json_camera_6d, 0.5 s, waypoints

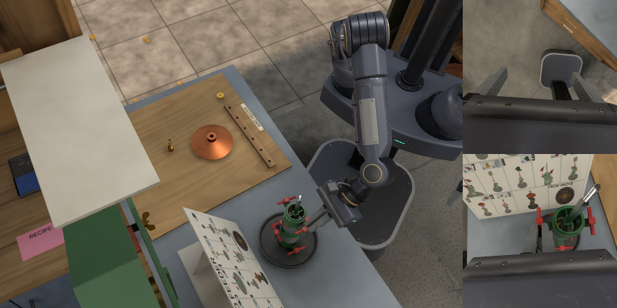R 203 179 1172, -59 62 52, -40 -78 48, 6. L 576 138 1095, 0 52 85, -85 -45 27, 110. Base. Camera 1306, 0 -52 -85
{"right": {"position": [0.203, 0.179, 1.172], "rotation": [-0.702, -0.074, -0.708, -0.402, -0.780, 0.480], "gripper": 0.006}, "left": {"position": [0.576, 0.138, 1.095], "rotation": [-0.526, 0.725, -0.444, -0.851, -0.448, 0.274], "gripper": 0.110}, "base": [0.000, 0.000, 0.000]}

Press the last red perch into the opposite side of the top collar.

{"right": {"position": [0.202, 0.185, 1.190], "rotation": [-0.701, -0.067, -0.710, -0.404, -0.782, 0.474], "gripper": 0.000}, "left": {"position": [0.576, 0.138, 1.095], "rotation": [-0.525, 0.726, -0.444, -0.851, -0.448, 0.275], "gripper": 0.110}, "base": [0.000, 0.000, 0.000]}
